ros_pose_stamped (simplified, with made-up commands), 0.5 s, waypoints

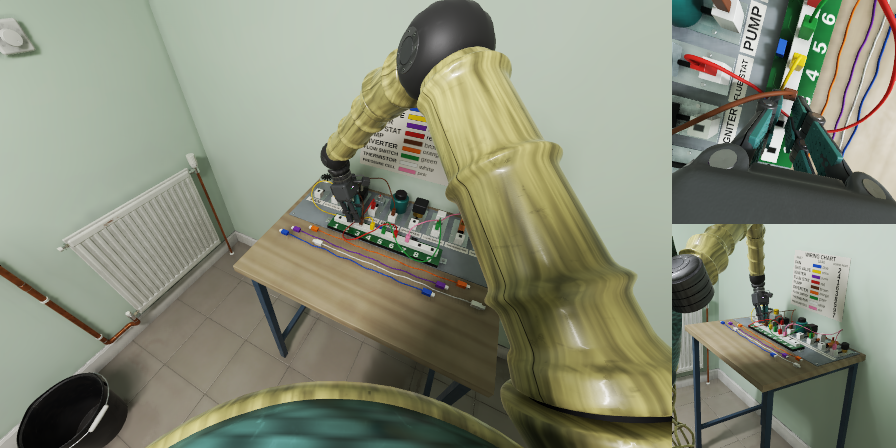R 820 -42 66, -14 -31 -94, -90 43 -1, 15. Base. Camera 132 2 686, 72 2 -69, 3 -100 0
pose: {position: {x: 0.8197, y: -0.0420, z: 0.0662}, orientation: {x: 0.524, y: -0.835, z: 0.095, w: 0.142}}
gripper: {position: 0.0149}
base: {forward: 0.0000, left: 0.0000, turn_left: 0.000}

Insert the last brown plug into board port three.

pose: {position: {x: 0.8198, y: -0.0418, z: 0.0514}, orientation: {x: 0.525, y: -0.835, z: 0.093, w: 0.139}}
gripper: {position: 0.0075}
